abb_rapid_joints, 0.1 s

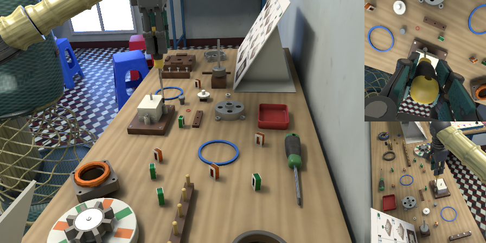R joints 110 -14 -98 99 68 -99 108, 603 -601 216, -1 0 -100, -27 -96 0, 30. Torso joints 412. Camera 562 -1341 423, 10 86 -51, 98 -16 -8
MoveAbsJ [109.8,-14.1,-97.8,98.7,68.5,-98.9,107.9], vmax, fine, tool0;
g_MoveTo 30.5;
Set_torso [412.3];

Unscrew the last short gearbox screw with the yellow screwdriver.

MoveAbsJ [109.9,-14.4,-96.8,99.2,68.5,-97.9,104.0], vmax, fine, tool0;
g_MoveTo 21.3;
